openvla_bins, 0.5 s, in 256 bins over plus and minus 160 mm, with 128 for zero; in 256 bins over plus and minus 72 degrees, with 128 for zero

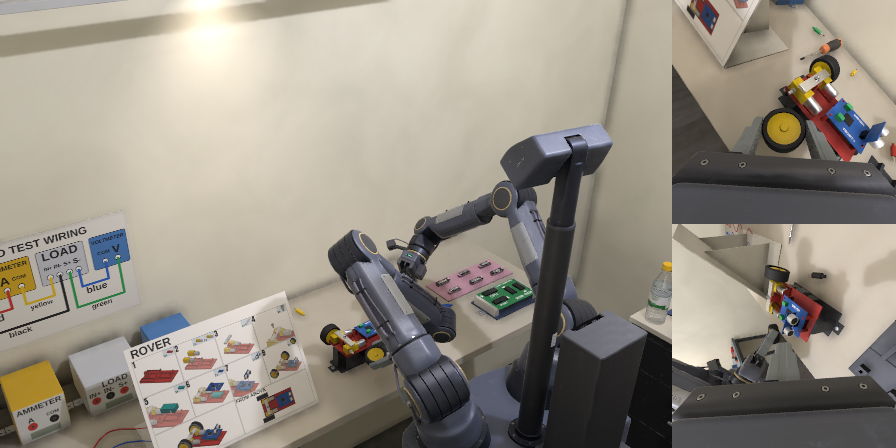R 165 201 1911, -48 81 -35, 21 49 85, 0. L 106 344 1795, -68 44 58, 15 -69 70, 56. Base. Camera 1232, -1 -88 -47

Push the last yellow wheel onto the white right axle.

94 127 105 152 104 142 0 123 114 118 153 112 107 108 128 128 128
